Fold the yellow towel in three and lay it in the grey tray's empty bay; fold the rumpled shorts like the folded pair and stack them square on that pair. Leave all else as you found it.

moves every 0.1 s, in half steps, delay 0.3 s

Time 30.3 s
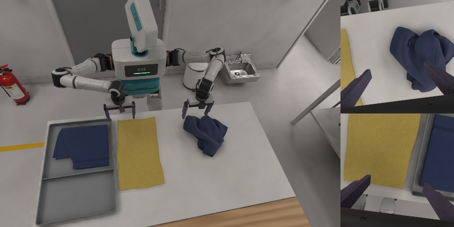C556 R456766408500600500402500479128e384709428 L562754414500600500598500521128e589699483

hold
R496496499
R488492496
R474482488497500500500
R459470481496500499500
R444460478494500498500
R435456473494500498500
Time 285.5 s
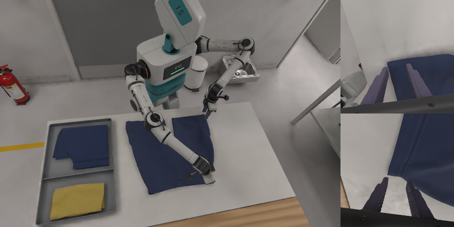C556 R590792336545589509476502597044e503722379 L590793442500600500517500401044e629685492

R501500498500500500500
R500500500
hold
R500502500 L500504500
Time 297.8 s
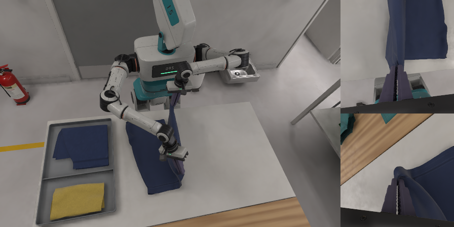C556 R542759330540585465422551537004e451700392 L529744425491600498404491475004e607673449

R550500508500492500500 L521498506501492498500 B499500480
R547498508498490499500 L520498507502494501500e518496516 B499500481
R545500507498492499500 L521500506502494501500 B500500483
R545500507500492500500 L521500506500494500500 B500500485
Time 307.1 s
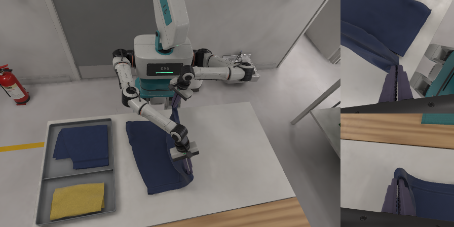C556 R553763332533587464407525474004e473706404 L530748425486599497427492568004e614683438

hold
hold
hold
hold
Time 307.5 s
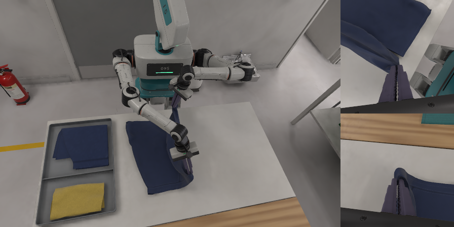C556 R553763332533587464407525474004e473706404 L530748425486599497427492568004e614683438

R502500497 L506498505503498500500
R507500498500502497500 L514496505502496497500
R513500500502504494500 L524492508502492494500
R519500502502506491500 L537490511503488492500
R526500502504506488500 L547492514506486489500
R529502502505508486500 L555494514505484486500
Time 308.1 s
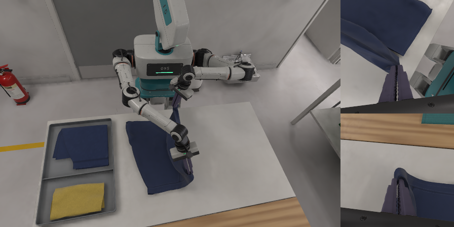C556 R554763332533587464407525475004e473706404 L532748426487599497426492567004e614683439

R528506503504508485500 L556498512505482486500
R528508503503508487500 L555502514505482486500
R524508501504508488500 L550504513505484486500
R522508501504508488500 L543506513504486488500
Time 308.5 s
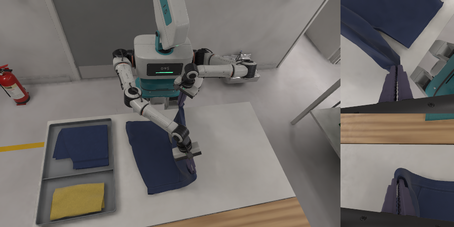C556 R560764334539586466408534481004e475708404 L542746428496600498419498558004e619682444

R516508499502506491500 L532504511504490491500
R510506497 L521504509502492494500
R505502496500502497500 L511502506502496497500
R501500496
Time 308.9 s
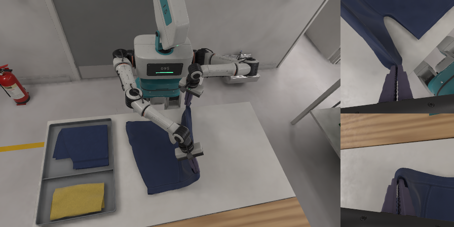C556 R565766335544584467410542488004e477710405 L552747430504600500413503549004e622682447

hold
R499500494498500499500
hold
hold
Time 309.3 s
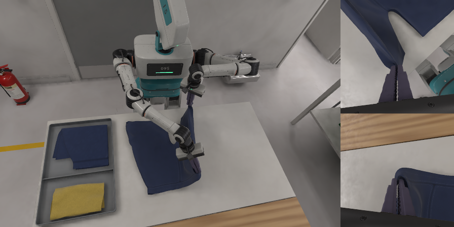C556 R565766335545583467411543489004e477711405 L554748430506600501412505547004e623682447

hold
hold
hold
hold
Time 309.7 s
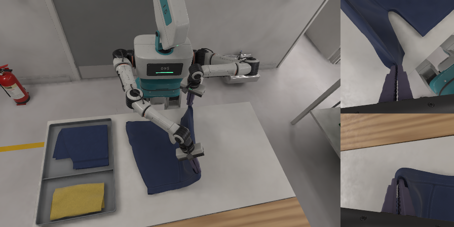C556 R566766335545583467411543488004e477711405 L554748430506600501412505547004e623682447

hold
hold
hold
hold
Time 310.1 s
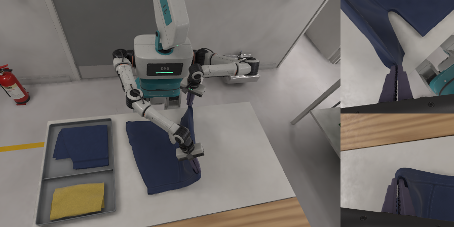C556 R566766335545583467411543488004e477711405 L554748430506600501412505547004e623682447

R495498494 L493500502
R489498494497500500500 L487500500502502501500
R482498491497498500500 L472500497502504501500e481490485
R474498491496496502500 L459502494500506503500e470486477
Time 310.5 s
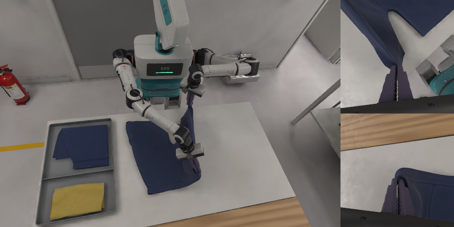C556 R565766335545583467411543488004e477711405 L554748430506600501412505547004e622682447

R466498489496496502500 L448502493500508503500
R461498488495496504500 L442502491499510504500
R457496487496494505500 L439502491499510504500
R457494487496494505500 L439502491501512506500
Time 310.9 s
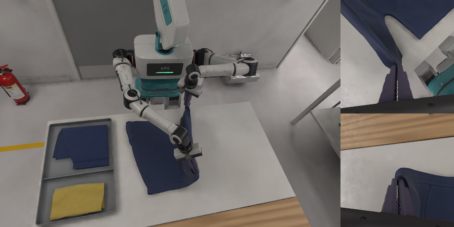C556 R561766334544583467410542486004e471710403 L547748429505600500414504551004e616679442

R455494486496494505500 L439504491501512506500
R454498488494494505500 L440506490498512506500
R454502488494492505500 L440512490498514506500
R454508488495490506500 L442520491498518506500
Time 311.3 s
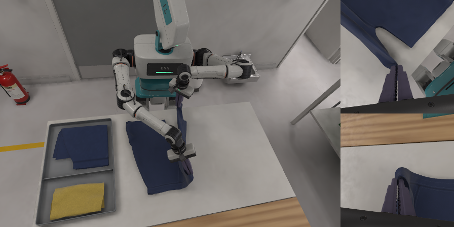C556 R552765332543584467410539481004e464709401 L534749426502600499418502558004e606679435

R457514487495490506500e471494498 L446528492498518509500
R460520490494492508500e471498498 L449534491498516509500e469514481
R464522491494492508500 L452538494498516506500
R466528492494492505500 L454542495498516506500
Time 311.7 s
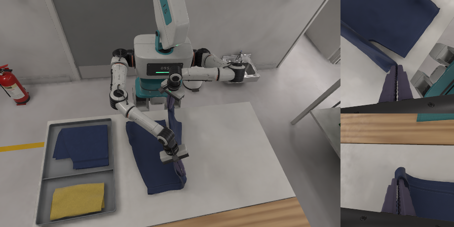C556 R543766330541585467410534474004e456708400 L522752423498600497425501566004e597681430

R466532489494492505500 L456544494498514506500
R467534490495492506500 L456544494500514507500
R467532490495492506500 L454542495500514507500
R467532490494492505500 L455542493498516506500
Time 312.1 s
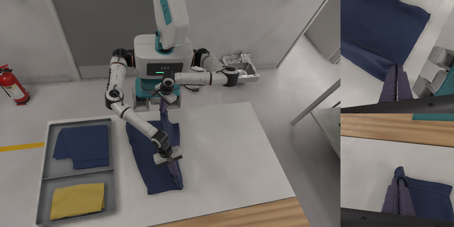C556 R535772328539585466410528468004e451710400 L512761421494600495433499574004e590685425

R469532491494492505500 L456544494498516506500
R469532491494492505500 L455544496500516507500
R470532490494492505500 L456542494500516507500
R470530490495492506500 L456542494498516506500
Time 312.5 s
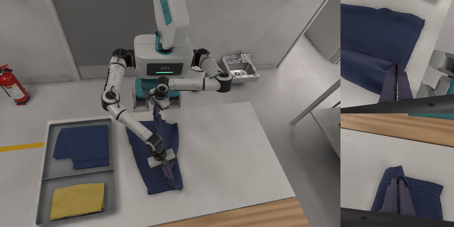C556 R528779327537586465411523462004e447713400 L502770419489599495441498581004e583691421

R472530491495492506500 L454542495498514506500
R470528490494492505500 L454544495498514506500
R470528490492492507500 L454544495500516507500
R470528490492492507500 L455542496500516507500
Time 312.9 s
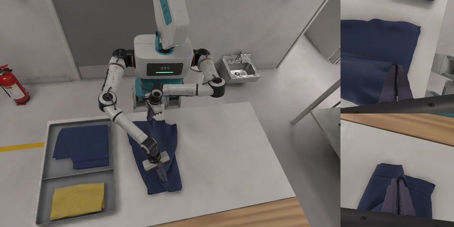C556 R522785326535587465412518456004e443716400 L493779417485599494450498587004e576697419

R472526491494490505500 L455542496500516507500
R469524491494490505500 L455542496500516507500
R472522491494492505500 L460540497498516506500
R477520490496494505500 L464532498498514506500
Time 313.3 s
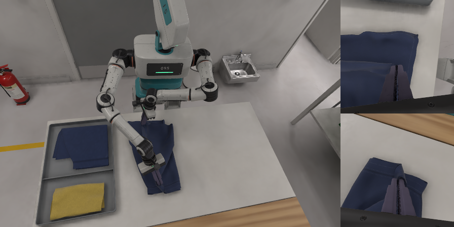C556 R515792324533587464414513451004e440719401 L484788415481598494459497591004e569705417

R483514492496496505500 L474524501499510504500
R489508494496496502500 L483516502
L491508506
R498502496 L496502502502502501500
